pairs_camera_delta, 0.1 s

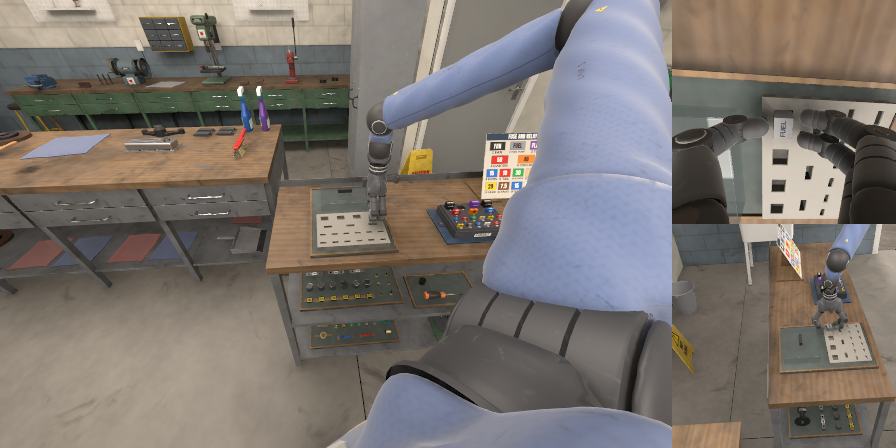R 143 -40 930, 1 78 62, 8 62 -78, 34, tips 0 -29 159, 15 27 160, -15 27 160. Base. Head -37 40. Camera 612, 0 -76 -65

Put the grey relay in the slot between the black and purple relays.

position x=+0 y=+0 z=+0 grip=-7 thumb thumb_x=+0 thumb_y=+3 thumb_z=+0 index index_x=+0 index_y=-4 index_z=+0 middle middle_x=+0 middle_y=-5 middle_z=+0 | head pan=+0.1 tilt=+0.0
